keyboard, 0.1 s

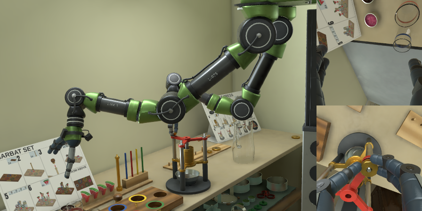R 43 499 1825, -1 100 0, 21 0 98, 16, tips 0 -20 144, 12 10 145, -12 17 146. L -379 470 1380, -48 87 8, 51 35 -79, 126, tips 0 75 145, 12 -74 147, -12 -74 147. Base. Camera 744, -1 20 98, 100 5 0

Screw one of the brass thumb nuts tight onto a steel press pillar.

R> e4 x16
